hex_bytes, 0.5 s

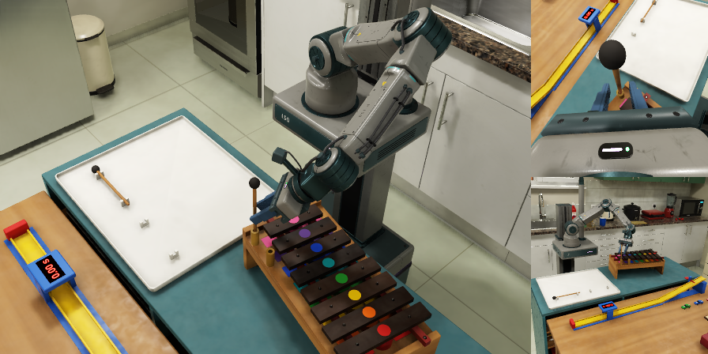R -15 954 909, -68 71 17, 28 3 96, 34. Base. Camera 1181, 0 68 73, 100 0 0

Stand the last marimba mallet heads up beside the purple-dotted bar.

8657FC5DF800800800CFE800800800
